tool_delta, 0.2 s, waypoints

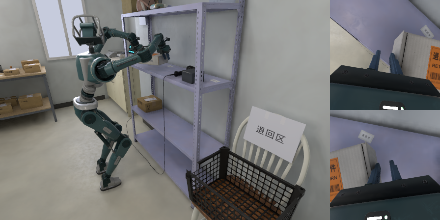R 8 280 1777, 29 84 45, 85 -1 -53, 27. L -227 278 1917, 28 84 47, 86 1 -52, 27. Base. Camera 1406, -1 40 92, 100 3 0

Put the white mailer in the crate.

R509485498510500485503 L474501476508500485503 B500500500
